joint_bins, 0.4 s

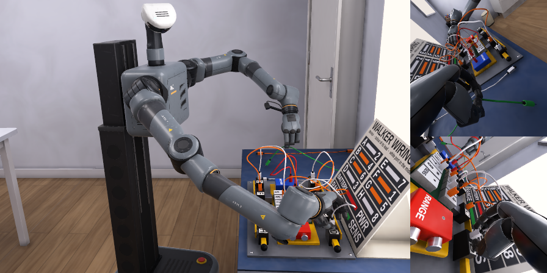R joints 43 46 -26 26 -54 75 54, 681 -369 64, 46 28 -84, 16 91 39, 21, tips 15 33 121, 26 71 124, 6 70 124, -15 69 121. L joints 76 73 -84 113 110 -40 -34, 532 125 104, 1 -1 -100, -22 98 -1, 0, tips 17 -38 108, 24 -50 109, 6 -45 64, -13 -42 57. Torso joints 557. Base. Camera 608 -1359 623, -26 92 -30, 97 26 -5

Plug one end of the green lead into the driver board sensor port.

107 146 136 175 128 119 151 123 129 123 128 128 128 128 128 128 128 128 128 128 151 135 141 119 136 106 159 1 128 128 128 128 128 128 128 128 128 128 127 127 128 128 128 128
